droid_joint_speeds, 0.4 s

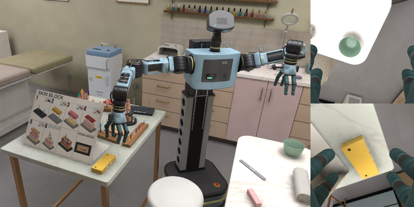R joints 118 91 -124 73 86 -73 -46, 412 -661 122, 16 -14 -98, 86 50 7, 70, tips 19 -43 131, 19 43 131, -19 43 131, -19 -43 131. L joints 124 56 -98 106 -66 104 -144, 424 236 329, 0 0 -100, -97 26 0, 112, tips 19 66 131, 19 -66 131, -19 -66 131, -19 66 131. Torso joints 684. Base. Camera 1523 -791 809, -88 25 -41, 26 96 4

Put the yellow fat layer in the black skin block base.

[-0.24, -0.10, -0.13, -0.20, 0.26, 0.32, -0.80, 0.37, 0.000, 0.000, 0.000, 0.000, 0.000, 0.000, 0.000, 0.000, 0.000, 0.000, 0.000, 0.000, 0.00, 0.00, 0.00, 0.00, 0.00, 0.00, 0.00, 0.00, 0.000, 0.000, 0.000, 0.000, 0.000, 0.000, 0.000, 0.000, 0.000, 0.000, 0.000, 0.000, 0.000, 0.000, 0.000, 0.000]
